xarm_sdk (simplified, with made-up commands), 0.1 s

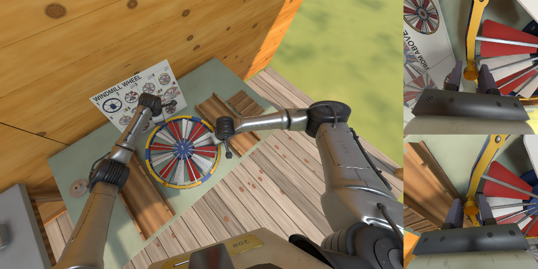R 415 -164 108, 0 1 -100, -17 98 1, 34. L 613 111 109, 0 -1 -100, -100 -10 0, 33. Base. Head -15 69. Camera 214 -14 800, 35 -9 -93, -26 -97 0
right.set_servo_cartesian([414.9, -164.2, 108.4, 179.7, 0.1, -170.0])
right.set_gripper_position(303)
left.set_servo_cartesian([613.5, 111.3, 108.6, 179.8, -0.5, -84.4])
left.set_gripper_position(303)
base.move(0.0, 0.0, 0.0)
head.move(-14.9, 68.7)

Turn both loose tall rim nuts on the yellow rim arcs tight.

right.set_servo_cartesian([415.4, -164.4, 108.4, 179.6, 0.1, -170.5])
right.set_gripper_position(0)
left.set_servo_cartesian([613.5, 111.2, 108.6, 179.8, -0.5, -84.7])
left.set_gripper_position(4)
base.move(0.2, 0.0, 0.0)
